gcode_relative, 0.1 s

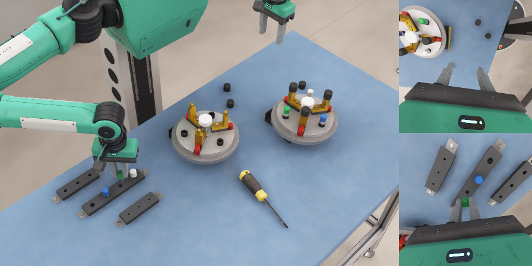R 395 -389 68, 0 0 -100, -71 -71 -1, 17. L 395 180 246, 0 -1 -100, -100 0 0, 56. Base. Camera 1135 -741 1116, -50 43 -75, 66 75 0

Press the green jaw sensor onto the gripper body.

T1 G91 G1 X1.0 Y24.9 Z11.7 A0.0 B0.0 C0.0 S0.0
